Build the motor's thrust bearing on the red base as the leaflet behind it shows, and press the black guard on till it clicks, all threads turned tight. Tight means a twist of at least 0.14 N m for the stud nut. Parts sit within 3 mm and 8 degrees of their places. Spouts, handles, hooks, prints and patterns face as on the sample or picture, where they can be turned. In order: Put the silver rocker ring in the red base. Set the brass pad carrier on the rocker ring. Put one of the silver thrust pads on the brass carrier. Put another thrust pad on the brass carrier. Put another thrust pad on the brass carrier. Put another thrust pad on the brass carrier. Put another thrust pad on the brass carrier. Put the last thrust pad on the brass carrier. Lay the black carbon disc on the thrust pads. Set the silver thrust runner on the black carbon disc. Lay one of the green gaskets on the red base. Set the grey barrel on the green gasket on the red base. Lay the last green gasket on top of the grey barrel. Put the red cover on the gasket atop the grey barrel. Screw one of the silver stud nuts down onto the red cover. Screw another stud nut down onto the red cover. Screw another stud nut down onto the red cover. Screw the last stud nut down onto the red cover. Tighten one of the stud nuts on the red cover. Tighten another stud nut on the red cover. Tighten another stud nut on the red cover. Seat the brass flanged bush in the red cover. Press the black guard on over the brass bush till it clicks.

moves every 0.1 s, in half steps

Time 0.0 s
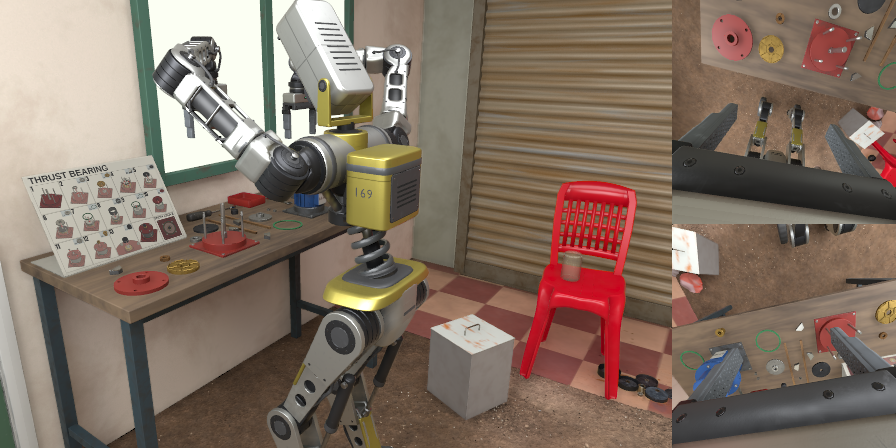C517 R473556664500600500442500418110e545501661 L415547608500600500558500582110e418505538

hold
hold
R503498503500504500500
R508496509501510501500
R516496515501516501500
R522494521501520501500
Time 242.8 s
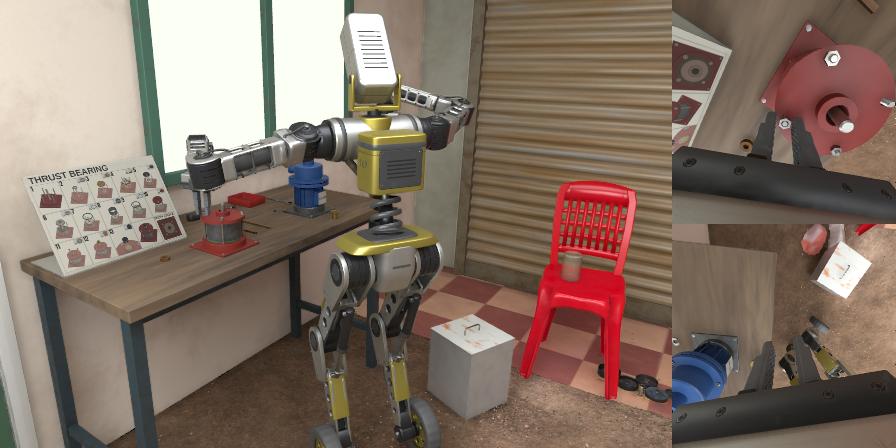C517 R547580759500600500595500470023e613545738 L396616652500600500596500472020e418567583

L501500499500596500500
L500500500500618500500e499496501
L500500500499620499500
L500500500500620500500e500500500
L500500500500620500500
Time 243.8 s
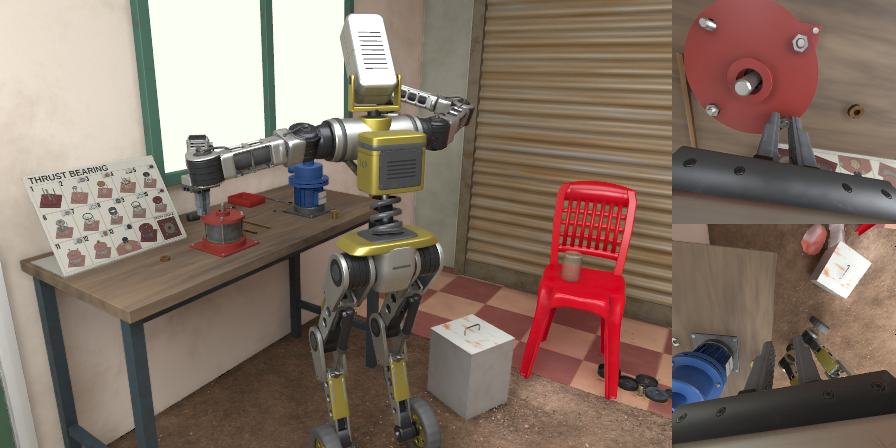C517 R547580759500600500595500470023e613545738 L396616652500600500429500430012e417565583

L500500497500620500500
L500500497500620500500
L499500499497620500500e497496503
L499500499499618501500
L497500497500618500500e500498500
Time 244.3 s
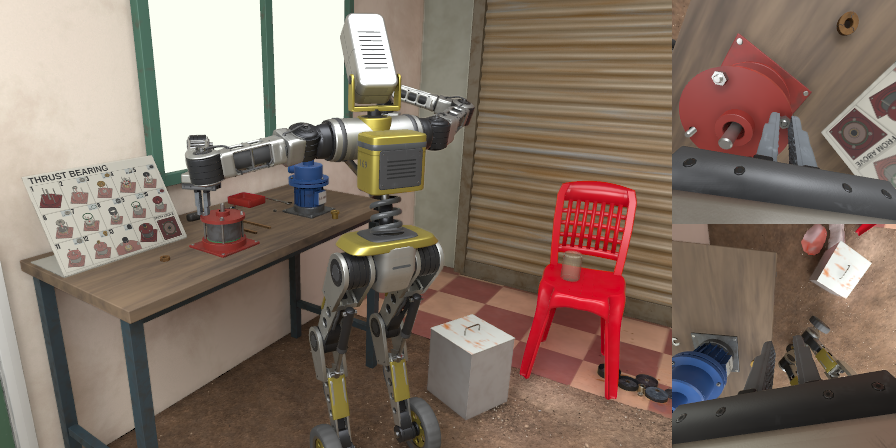C517 R547580759500600500595500470023e613545738 L396616652500600500405500531012e417564583

L497500497500620500500
L497500497500620500500e501504499
L497500497499618501500
L497500497499618501500
L497500497500620500500e500498500
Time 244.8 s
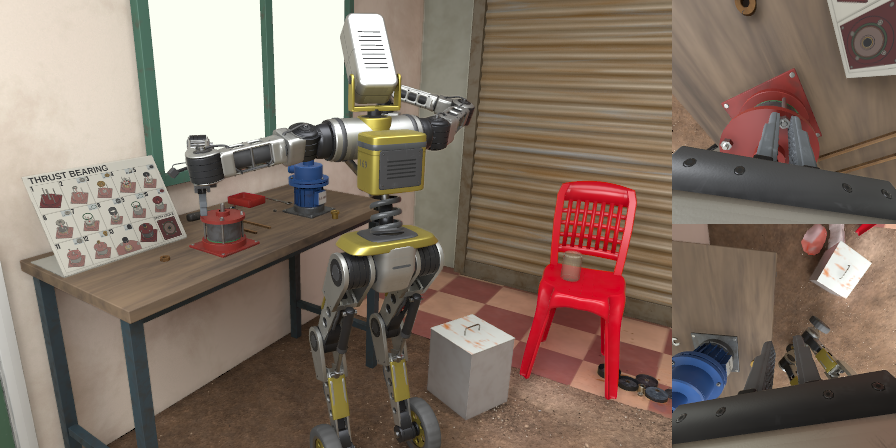C517 R547580759500600500595500470023e613545738 L396616652500600500484500599012e417563583

L496500498500620500500
L497500500500618500500
L497500500500610500500e499498501
L497500500500572500500
hold
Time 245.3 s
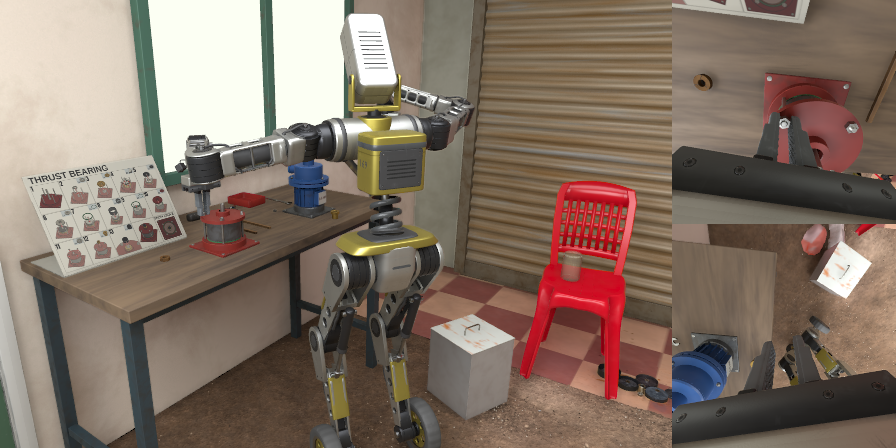C517 R547580759500600500595500470023e613545738 L396616652501600500571500570012e417563583

hold
hold
L497500500501496501510
L497500500501484501508
L497500500499444501500
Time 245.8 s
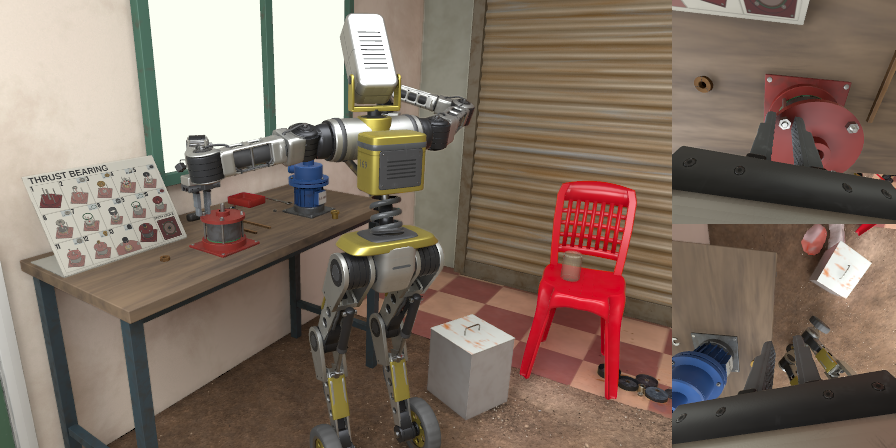C517 R547580759500600500595500470023e613545738 L396616652500600500566500575020e417563583

L500500500499404501500e500504500
L500500500500386500500
L500500500500382500500
L500500500500382500500e501506499
L500500500501382501500
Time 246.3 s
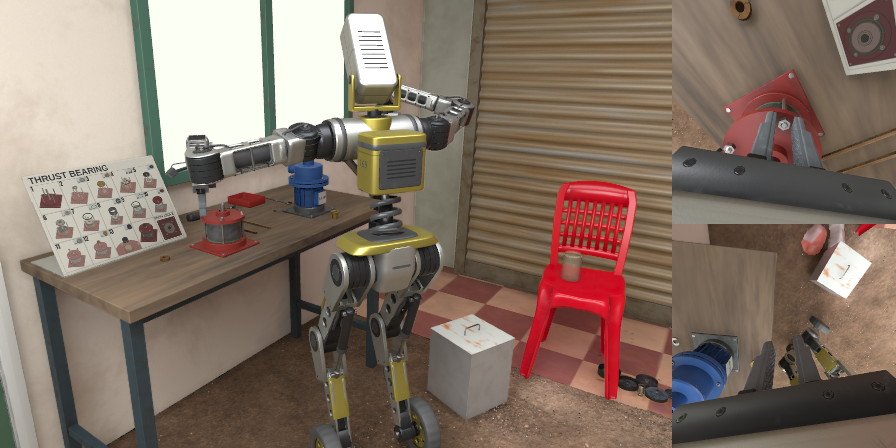C517 R547580759500600500595500470023e613545738 L396616652500600500469500595020e417563583

L500500500501382501500
L500500500500382500500e500502500
L501500501500382500500
L500500500500380500500e501506499
L500500500500380500500
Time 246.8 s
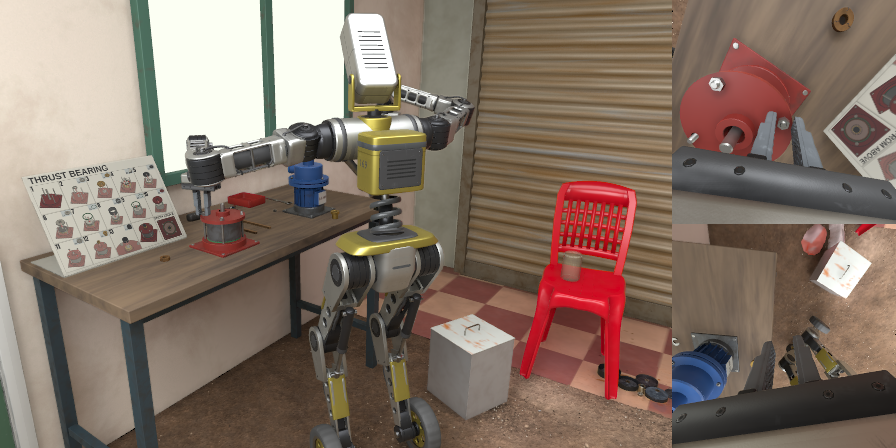C517 R547580759500600500595500470023e613545738 L396616652500600500401500517020e417564583

L500500500500382500500e500502500
L500500500500382500500
L500500500500382500500e501506499
L500500500500382500500
L500500500500382500500e500506503
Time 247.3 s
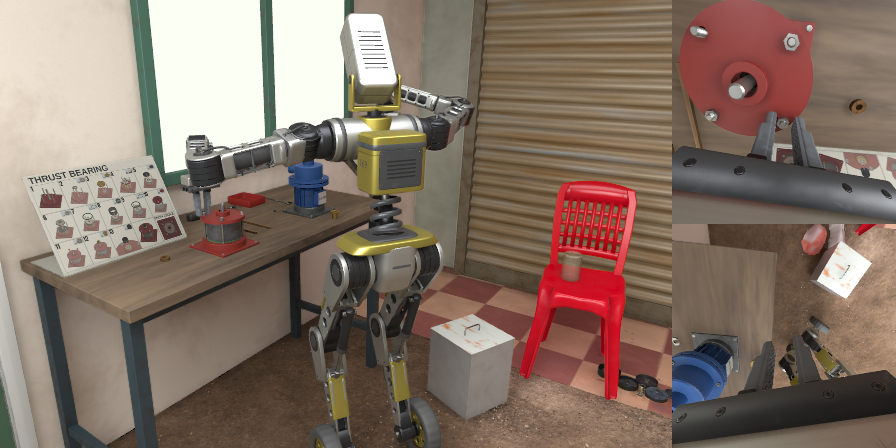C517 R547580759500600500595500470023e613545738 L396616652500600500439500421020e417565583

L500500500499382501500
L500500500499380501500e500504500
L501500501500380500500
L500500500500382500500e500502500
L500500500500382500500
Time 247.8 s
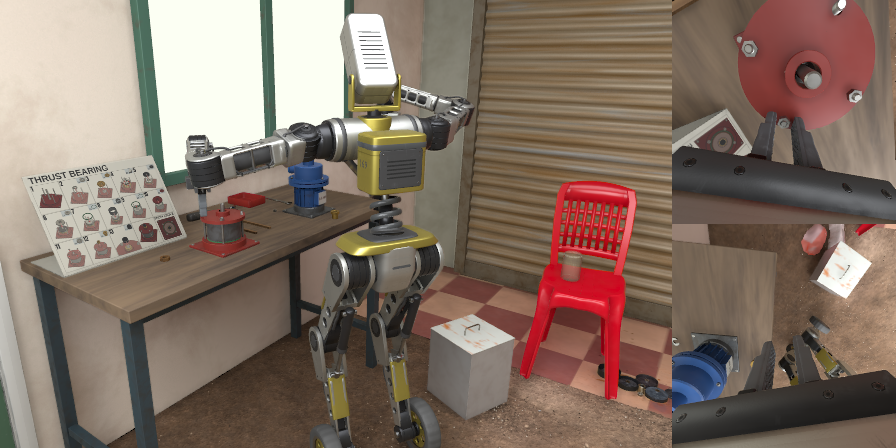C517 R547580759500600500595500470023e613545738 L396616652500600499541499409020e417565583

L500500500500382500500e501506499
L500500500500382500500
L500500500500390500500e500504503
L500500500500430500500
L500500500500472500500
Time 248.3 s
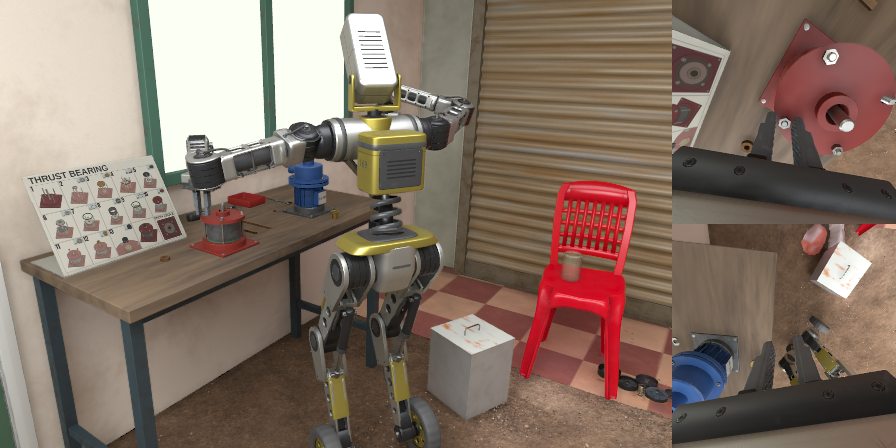C517 R547580759500600500595500470023e613545738 L396616652500600500596500471020e418566583

hold
hold
L500500500500550500489
L500500500500598500500e500500500
L500500500500618500500
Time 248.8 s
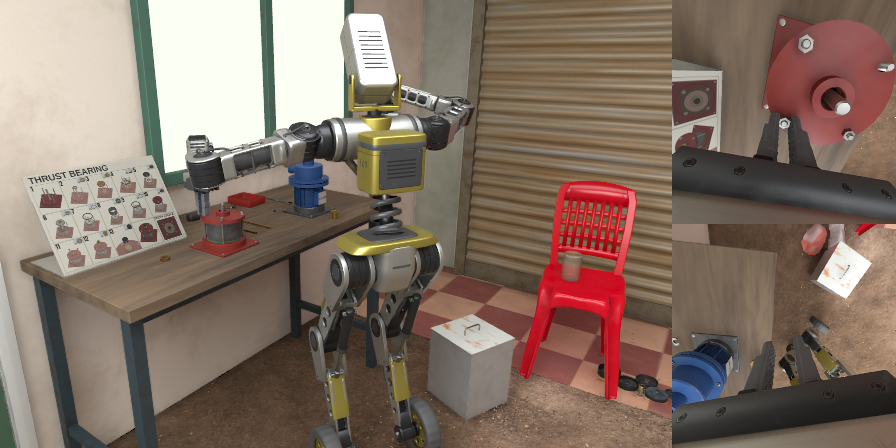C517 R547580759500600500595500470023e613545738 L396616652500600500574500433012e418566583

L500500500500618500500e500500500
L500500500500620500500
L500500500500620500497e500500500
L500500500500620500497
L501500499500620500497
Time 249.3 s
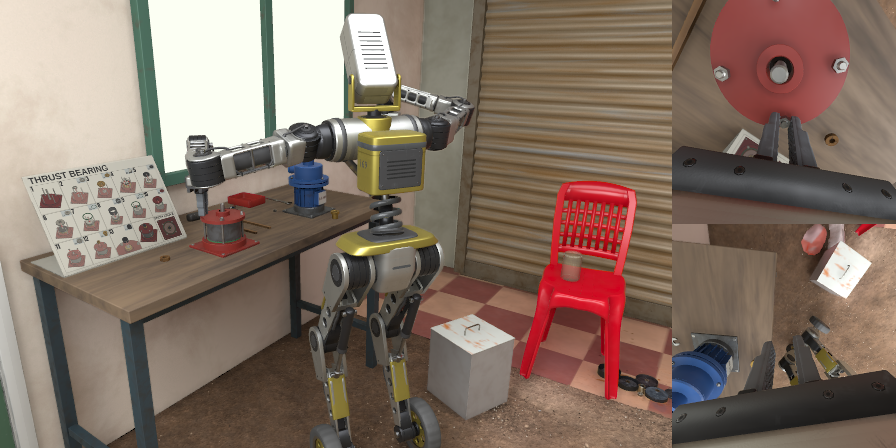C517 R547580759500600500595500470023e613545738 L396616652500600500475500403012e417565583

L501500499500620500505e501500499
L501500499499618499500
L500500497499618499500
L500500497500620500500e501500499
L500500497500620500500
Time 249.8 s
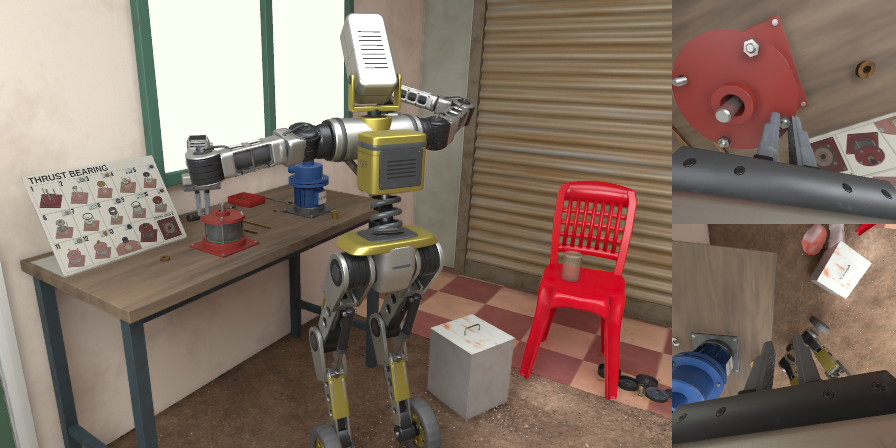C517 R547580759500600500595500470023e613545738 L396616652500600500402500478012e417564583

L500500497499618499500e500502500
L499500496499618499500
L497500497500620500500
L497500497499620501500e499496501
L497500497499618501500
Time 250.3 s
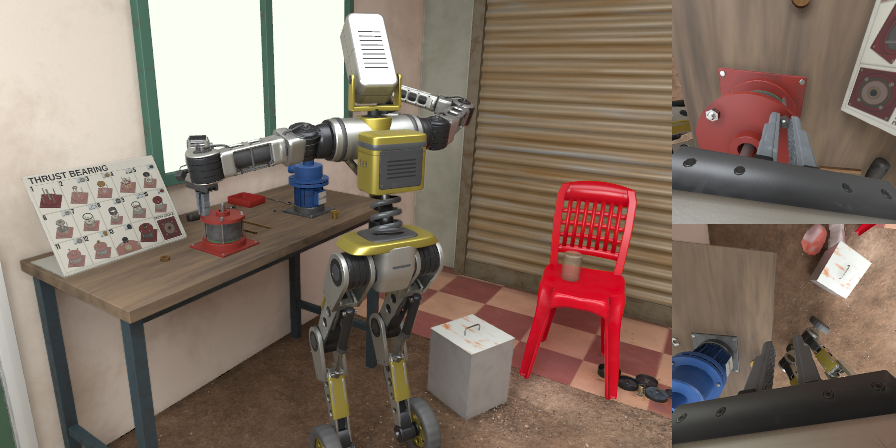C517 R547580759500600500595500470023e613545738 L396616652500600500435500576012e417563583

L497500497500618500500e500500500
L497500497500620500500
L496500498500620500500e500502500
L496500498499620501500
L496500498501618501500
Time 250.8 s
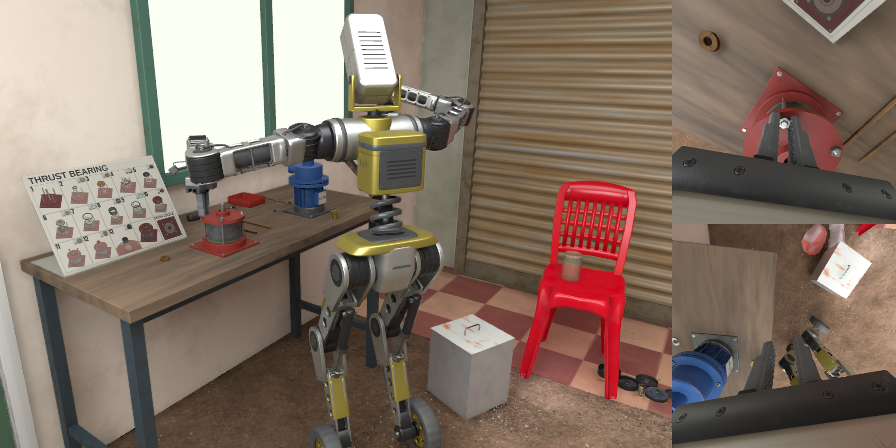C517 R547580759500600500595500470023e613545738 L396616652501600499538500593012e417563583

L497500500500610500500e500500500
L497500500500570500500
L497500500500528500500
hold
hold
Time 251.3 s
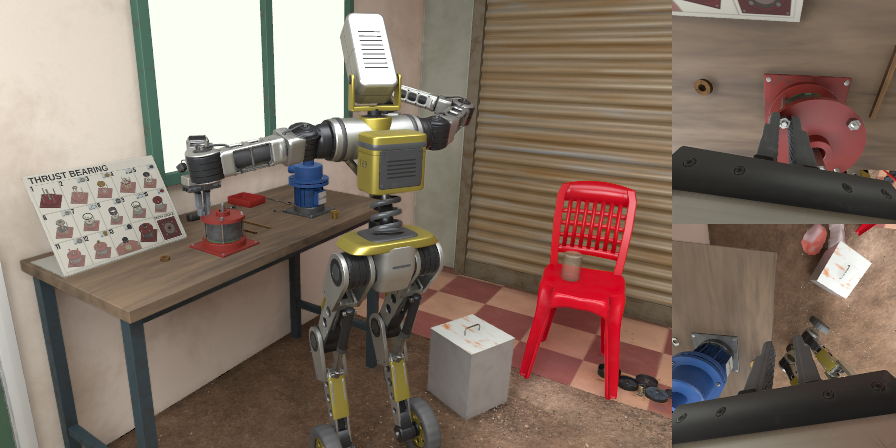C517 R547580759500600500595500470023e613545738 L396616652501600499573500568012e417563583

L497500500501494501510
L497500500501484501508
L500500500500446500500
L500500500499404501500e499500501
L500500500499384501500
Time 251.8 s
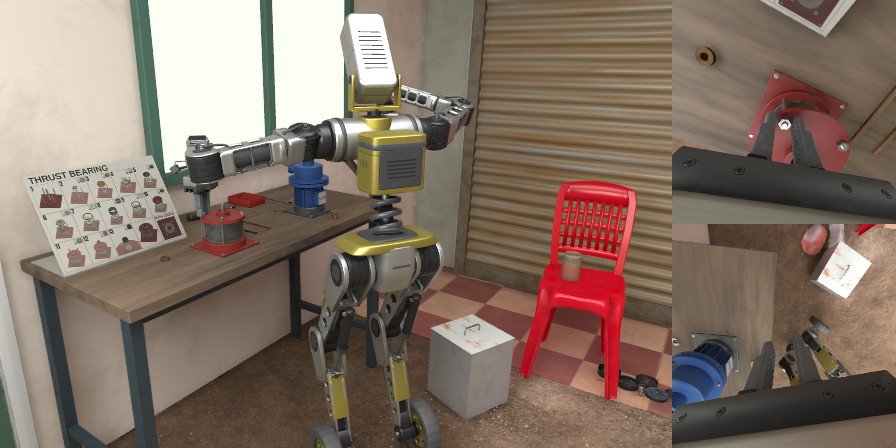C517 R547580759500600500595500470023e613545738 L396616652500600499532501595020e417563583

L500500500500382500500e501508499
L500500500500382500500
L500500500500382500500
L500500500500382500500e501504499
L500500500501382501500
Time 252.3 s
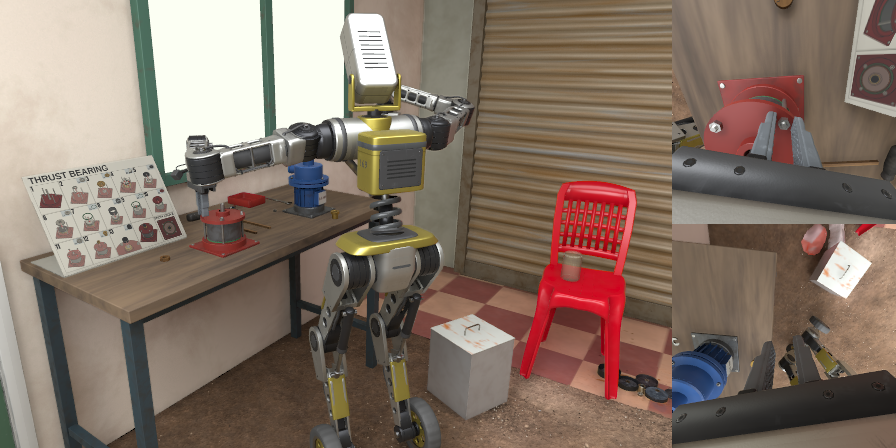C517 R547580759500600500595500470023e613545738 L396616652500600500432501573020e417564583

L500500500501380501500
L500500500500382500500e500502500
L501500501500382500500
L500500500500382500500e500506503
L500500500500382500500
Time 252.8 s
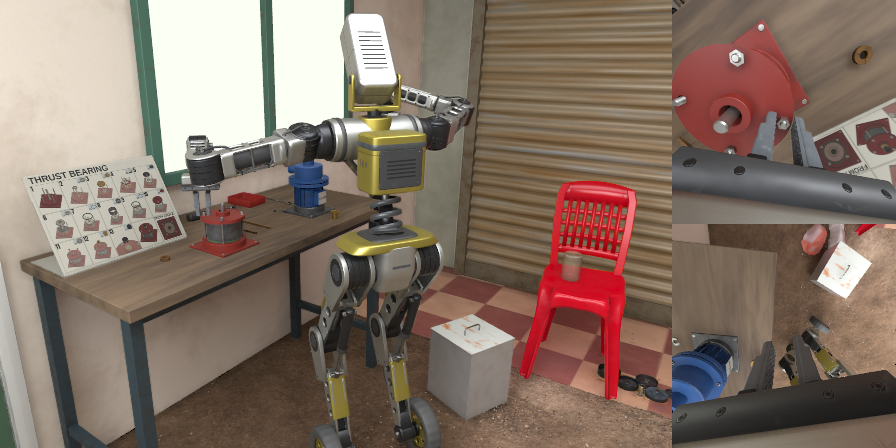C517 R547580759500600500595500470023e613545738 L396616652500600500403500474020e417564583

L500500500500380500500e501506499
L500500500500380500500
L500500500500382500500
L500500500499382501500e500504500
L500500500499382501500
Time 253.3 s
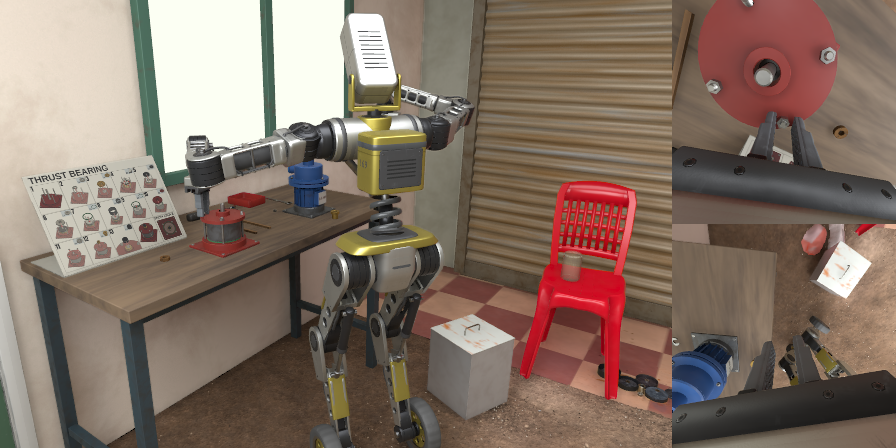C517 R547580759500600500595500470023e613545738 L396616652500600500478500402020e417565583

L500500500500382500500
L500500500500382500500e500504500
L500500500500382500500
L500500500500380500500e500506503
L500500500500380500500
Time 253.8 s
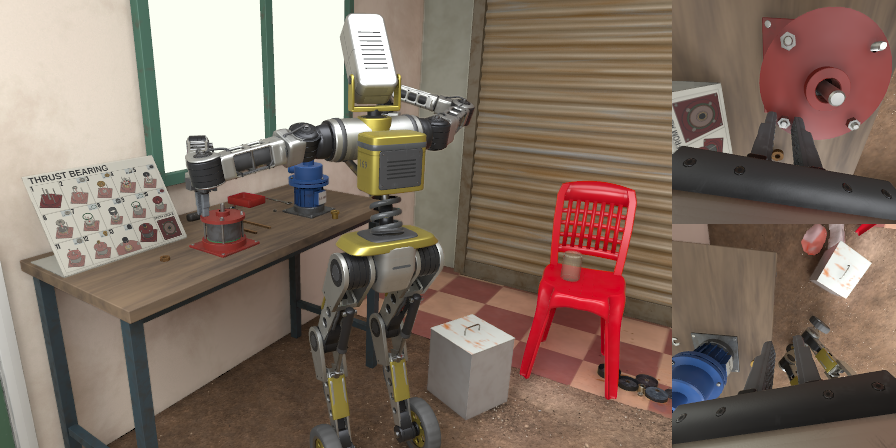C517 R547580759500600500595500470023e613545738 L396616652500600500576500435020e418566583

L500500500500390500500e501504499
L500500500500430500500
hold
L500500500500496500500
hold
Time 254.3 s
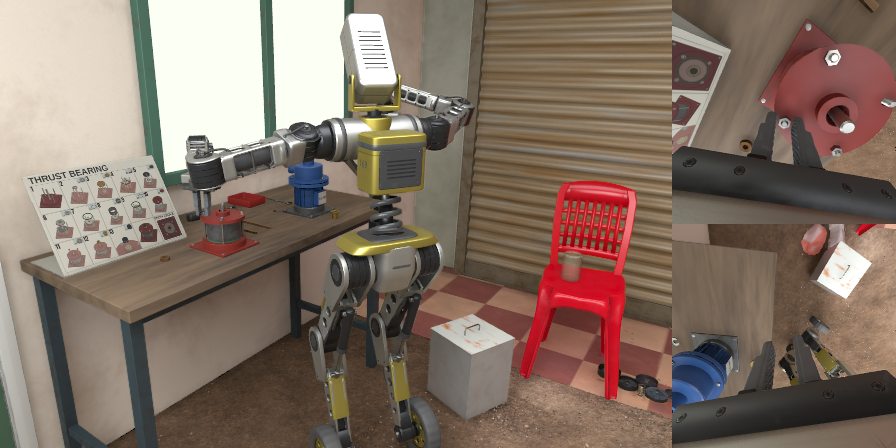C517 R547580759500600500595500470023e613545738 L396616652500600500596500472020e418566583

L500500500500508500489
L500500500500548500500
L500500500500592500500e500500500
L500500500500616500500
L500500500500620500500e500500500
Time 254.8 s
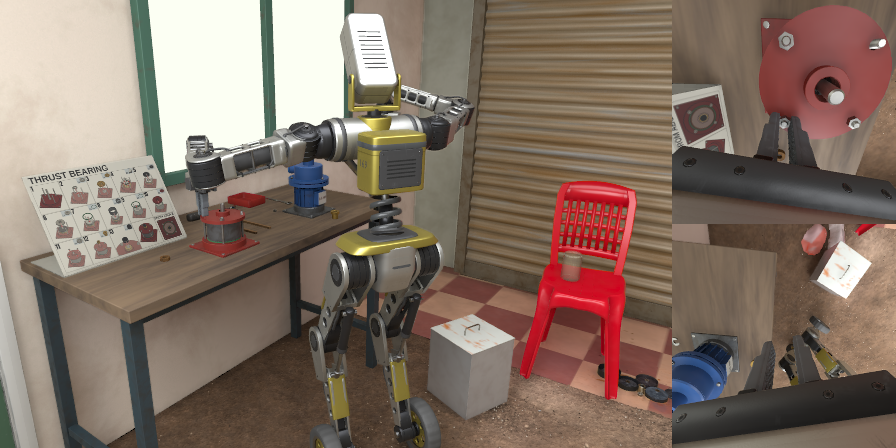C517 R547580759500600500595500470023e613545738 L396616652500600500558500418012e418566583

L500500500500620500500
L500500500500618500500
L500500500500618500500e500498500
L501500499500620500500
L501500499500620500500e501502499
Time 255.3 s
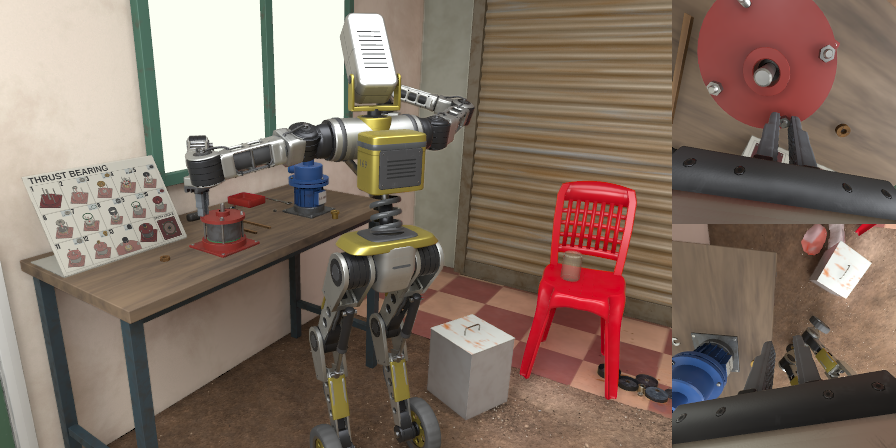C517 R547580759500600500595500470023e613545738 L396616652500600500454500411012e417565583

L501500499500620500500
L500500497499620499500e500502500
L500500497499620499500
L500500497500618500500
L500500497500618500500e500498500
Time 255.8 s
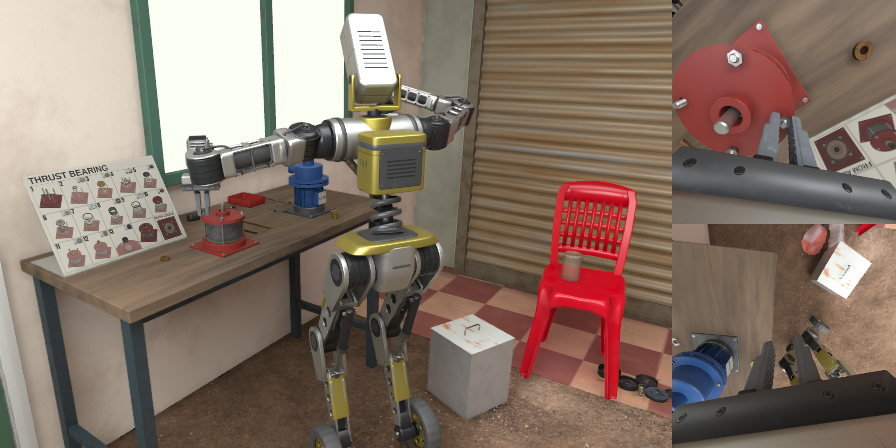C517 R547580759500600500595500470023e613545738 L396616652500600500400500499012e417564583

L499500496500620500500
L497500497499620501500
L497500497499618501500e500500500
L497500497499618501500
L497500497500620500500
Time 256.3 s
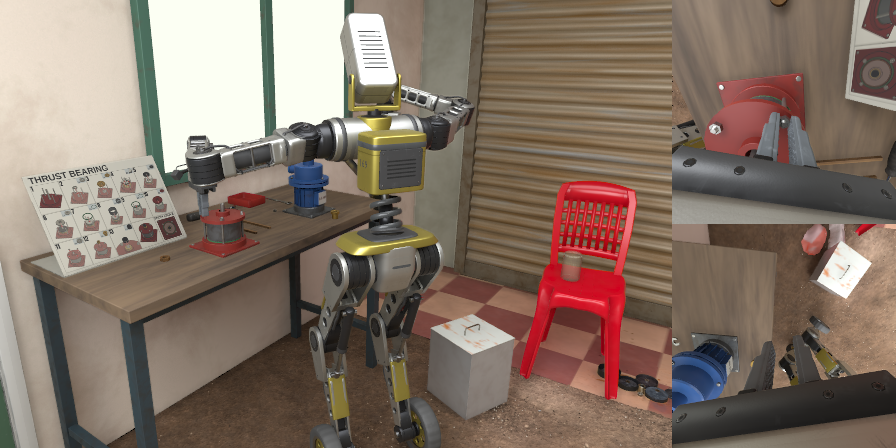C517 R547580759500600500595500470023e613545738 L396616652500600500453500588012e417564583

L497500497500620500500e500498500
L496500498499618501500
L496500498499618501500e499500501
L496500498500620500500
L497500500500612500500
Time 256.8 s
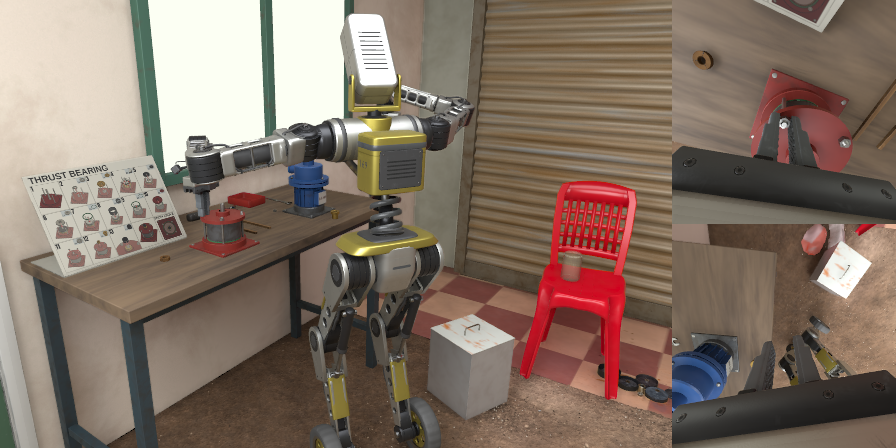C517 R547580759500600500595500470023e613545738 L396616652501600500557500582012e417563583

L497500500500570500500
L497500500501526501500
hold
hold
L497500500499496501510e500510503
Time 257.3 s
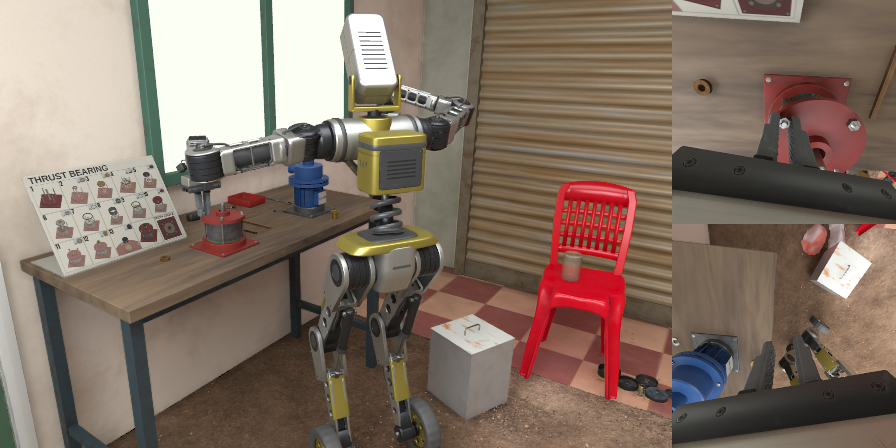C517 R547580759500600500595500470023e613545738 L396616652500600500573500569012e417562583

L497500500499484501508e500510503
L497500500500444500500
L500502500500406500500
L500500500500386500500
L500500500501382501500e503506497
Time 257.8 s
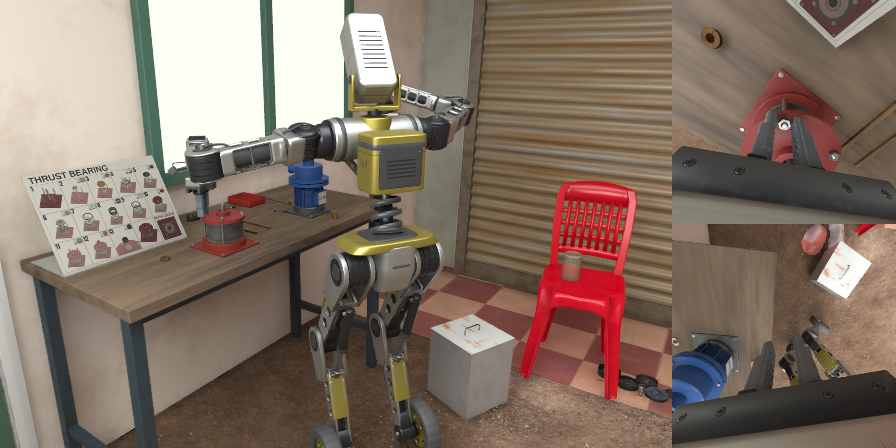C517 R547580759500600500595500470023e613545738 L396617652500600500512500599020e417563583

L500500500501382501500
L500500500500382500500e501508499
L501500501500382500500
L500500500500380500500
L500500500500382500500e500500500
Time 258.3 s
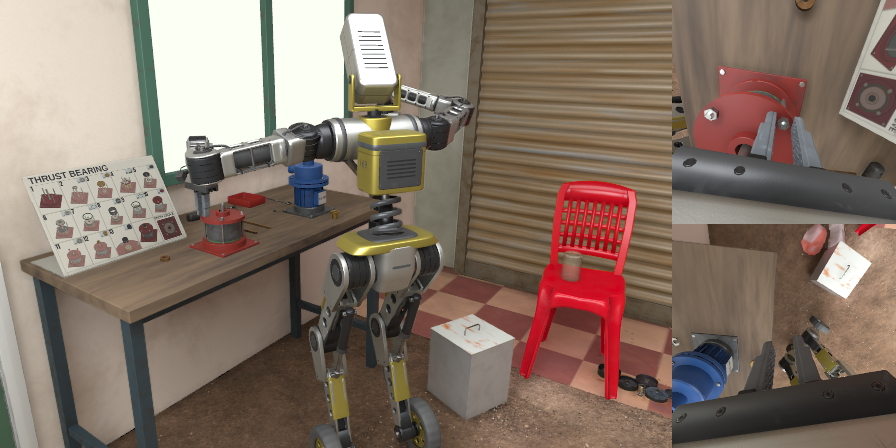C517 R547580759500600500595500470023e613545738 L396617652500600500418500557020e417564583

L500500500500382500500
L500500500500382500500e501506499
L500500500500380500500
L500500500500380500500e501506499
L500500500500382500500
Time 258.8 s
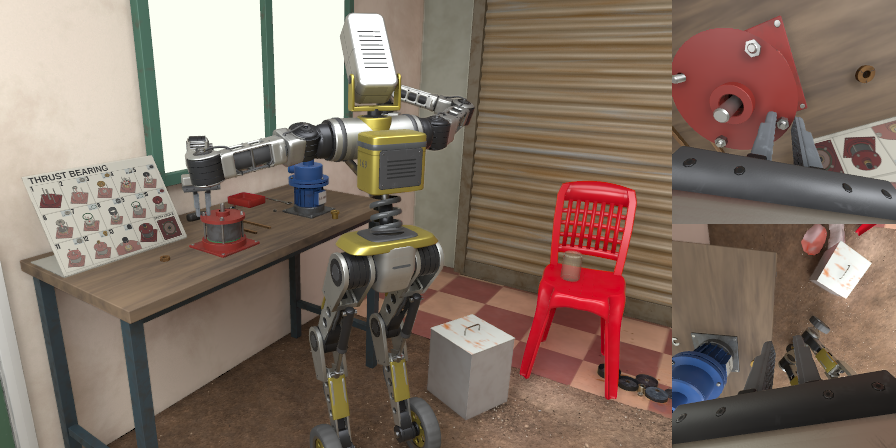C517 R547580759500600500595500470023e613545738 L396617652500600500411500454020e417564583

L500500500500382500500e501506499
L500500500499382501500
L500500500499382501500e500504500
L500500500500382500500
L500500500500382500500e500502500
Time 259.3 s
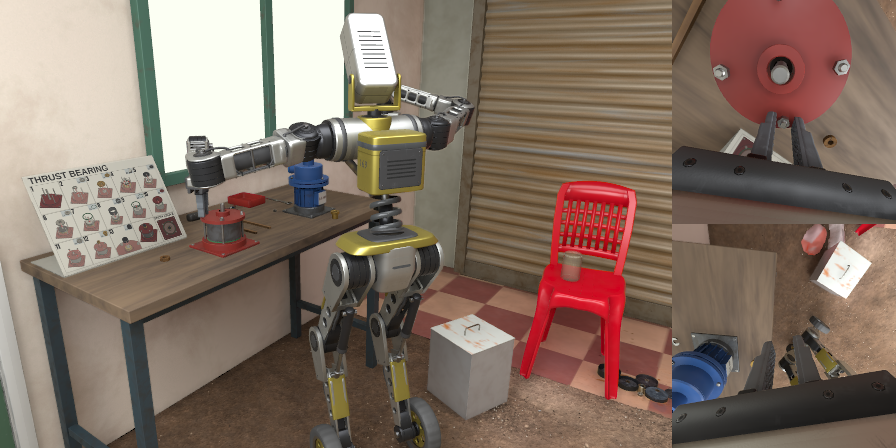C517 R547580759500600500595500470023e613545738 L396617652500600500499500400020e418565583

L500500500500380500500
L500500500500380500500e501506499
L500500500500382500500
L500500500500382500500e500506503
L500500500500390500500
